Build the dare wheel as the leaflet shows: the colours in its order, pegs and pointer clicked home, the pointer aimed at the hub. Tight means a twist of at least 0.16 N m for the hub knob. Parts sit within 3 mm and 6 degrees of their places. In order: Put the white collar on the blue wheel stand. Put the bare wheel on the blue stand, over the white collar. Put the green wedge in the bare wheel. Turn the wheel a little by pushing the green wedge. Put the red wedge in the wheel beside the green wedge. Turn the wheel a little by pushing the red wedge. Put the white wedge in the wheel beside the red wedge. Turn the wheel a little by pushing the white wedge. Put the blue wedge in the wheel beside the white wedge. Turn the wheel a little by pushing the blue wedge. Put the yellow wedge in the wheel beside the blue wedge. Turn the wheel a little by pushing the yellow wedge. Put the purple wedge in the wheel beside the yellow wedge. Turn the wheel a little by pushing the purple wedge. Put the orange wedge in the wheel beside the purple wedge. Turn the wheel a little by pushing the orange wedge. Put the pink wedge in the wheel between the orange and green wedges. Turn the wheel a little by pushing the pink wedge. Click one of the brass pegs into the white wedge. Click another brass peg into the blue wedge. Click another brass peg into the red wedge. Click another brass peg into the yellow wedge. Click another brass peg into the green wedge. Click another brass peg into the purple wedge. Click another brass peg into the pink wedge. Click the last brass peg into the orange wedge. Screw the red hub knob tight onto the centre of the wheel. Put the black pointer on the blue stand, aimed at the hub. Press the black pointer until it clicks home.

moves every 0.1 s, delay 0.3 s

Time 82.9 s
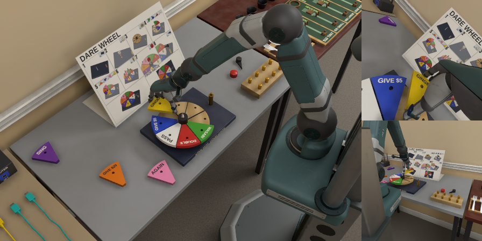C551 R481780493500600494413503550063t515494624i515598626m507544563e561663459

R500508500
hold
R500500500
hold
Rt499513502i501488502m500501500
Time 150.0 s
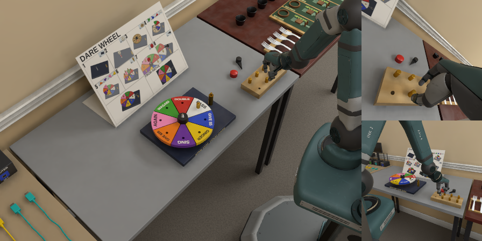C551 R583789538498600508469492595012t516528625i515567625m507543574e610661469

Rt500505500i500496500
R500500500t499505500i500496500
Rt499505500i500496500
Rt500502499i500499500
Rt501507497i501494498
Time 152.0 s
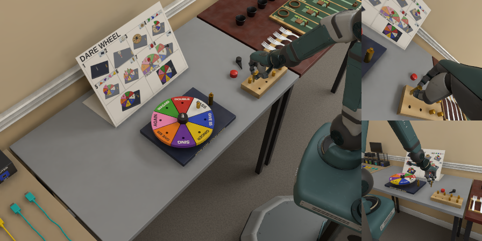C551 R562773519496600508446491584000t516537624i516560625m507544564e612654447

R450501456499483501500
R450501456499483501500
R451501457500484501500
R453501458500485501500
R461504464499488500500
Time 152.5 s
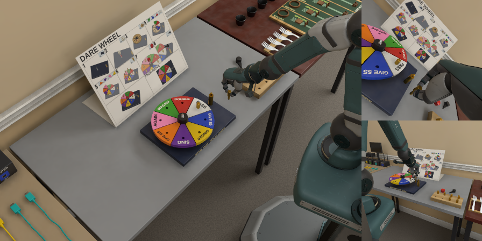C551 R537773498494600506423491563001t515537624i516560625m507545562e607654444

R474510475499492500500
R485510486500496501500
hold
hold
hold
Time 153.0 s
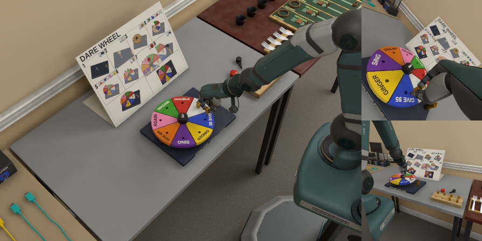C551 R520775483493600504413491548001t515537624i516560625m507545562e599656444

hold
R500502499
R500504499
R500505499
R500505499500500500500
R500504500
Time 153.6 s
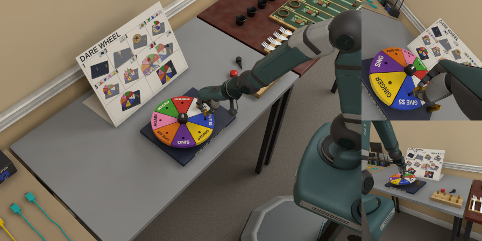C551 R520776483492600504413491548001t515537624i516560625m507545562e598656445

R500504500
hold
hold
hold
R501503500t503521492i504479492m499500501
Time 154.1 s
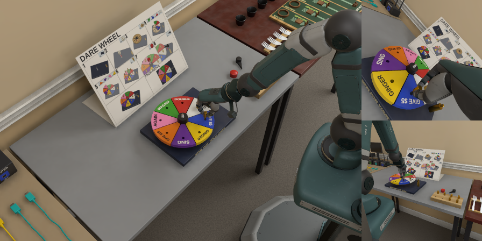C551 R520779482492600504413491548001t515537624i516560625m507545562e596657446

R501506500t504529486i506472486
R501508500t504529486i506471485
R500509501t504529486i505470485
R500509501m500500499
R500508500
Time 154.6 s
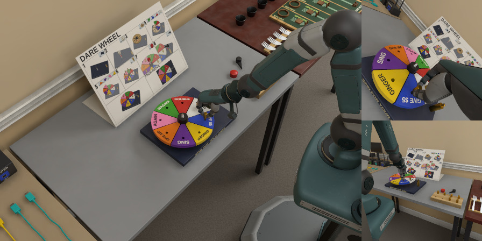C551 R520780482492600504413491548000t516538624i516560625m506545563e594658446

R501511500
R500514500
R500512500
hold
R499505500
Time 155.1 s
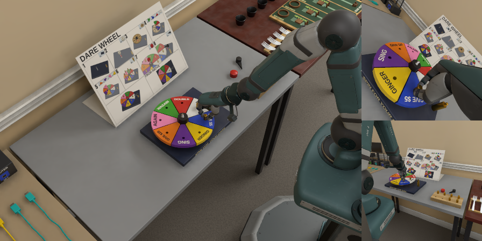C551 R520784482492600504413490548000t516538624i516559625m506545562e591659448

R499501500
R500499500
R500498500
R499498500t504530486i506471486
hold
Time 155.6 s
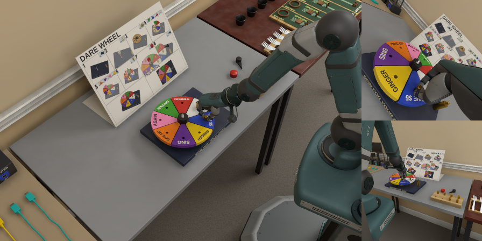C551 R520784482492600504413491548000t515537624i516559625m506545562e592659448

R500499500
hold
hold
Rt502523490i504477490
R500498500t500508498i501492498
R500496500t500499500i499501500
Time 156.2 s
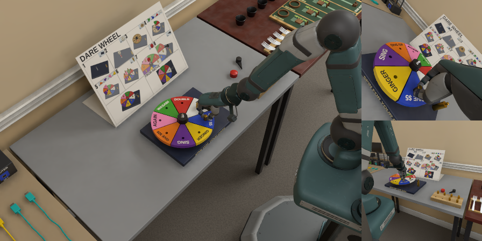C551 R520783482492600504413491548000t516538624i516560625m506545562e592659447

R500494500t500497500i497503500
R500490500t501495499i499504499
R501488501t501486500i499512500m500499505
R506493507500502500500t500487500i499509500m500499504
R513499516500505500500t500492500i500505500m500499509
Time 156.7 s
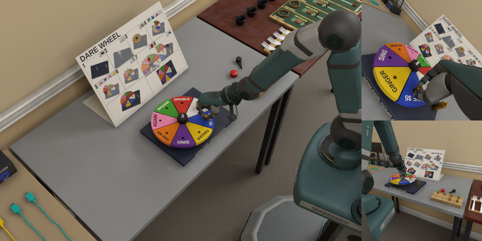C551 R520781482492600504413491548004t515534624i516562625m506545562e595658446

R522503527500509500500m500500506
R530504537500512500500i500499500m500500506
R536504543500514499500m500500502
R539504547500515499500m500500502
R540505548500516500500t500500501
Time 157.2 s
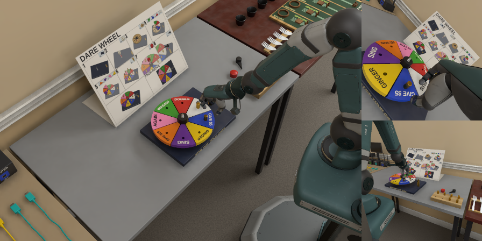C551 R525779489492600505416491554019t515523624i516571625m506543571e598657447

R540505548500516500500
R541505548501515499500
R541505548501515499500
R540505547501514500500
R538504544501513500500
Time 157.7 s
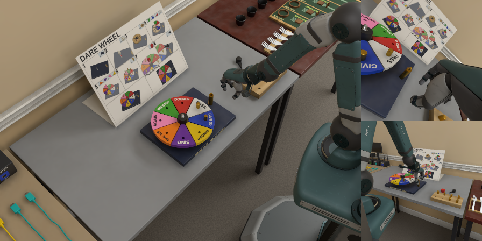C551 R547782515494600506437491577020t515522625i515571625m506543574e602658456

R530503533500510499500
R521502522500506499500
R511501512
R505501505501501500500
hold
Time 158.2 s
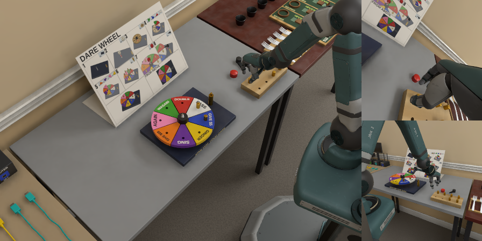C551 R564784535496600507455492589019t515522625i515571625m506543574e605660465

hold
hold
hold
R500509500t500506500i500496500
R500519500
R500521500t500506500i500496500
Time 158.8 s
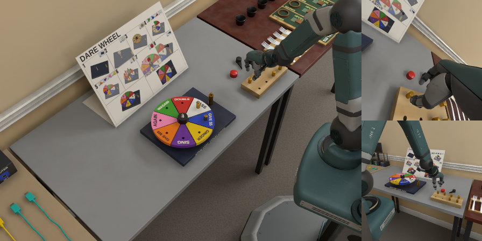C551 R566784537496600508457491590019t515522625i515571625m506543574e605661465

R500518500t500505500i500495500
R500510500t500505500
R500504500t500505500i500495500
Rt500505500i500495500
Rt499505500i500495500
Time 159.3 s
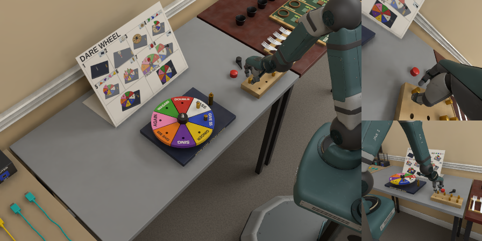C551 R566793537496600508457491590009t516530625i516565625m506543574e602665472

Rt499505500i500495500
Rt500504499i500496499
Rt501509497i501491497m500500498
Rt502514494i503486494m500500497
Rm500500497
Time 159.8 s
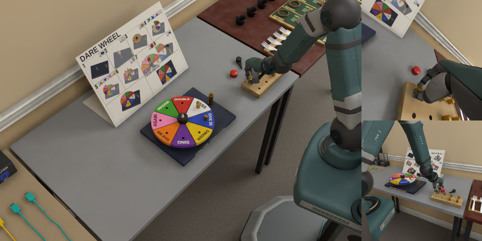C551 R566793537496600508457491590002t515535625i515561626m506543574e602665472

R500498500t502516494i502486495m500500497
R500490500t502516495m500500497
R499480500m500500497
R496465498500499500500t502515495m500500497
R491454495500497500500
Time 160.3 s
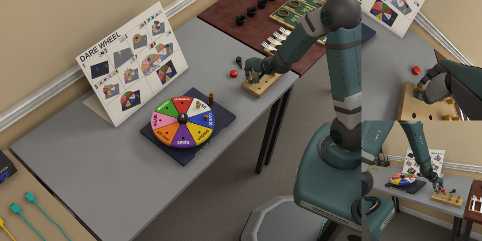C551 R566792537496600508457491590000t515536624i516559625m506543570e602664471

R479457488500494500500i503485495m500500497
R466467482499491500500
R455482477499488500500m500500497
R449494473500487500500
R446500471500486500500
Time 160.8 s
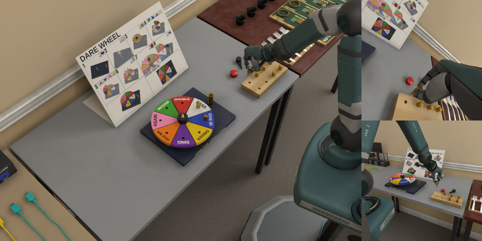C551 R562774535496600508453491588000t515536624i516560625m506544566e607657457

R445501471500486500500m500501499
R444501470500487501500
R444501470499487501500
R445501470499488501500
R445501469500488501500
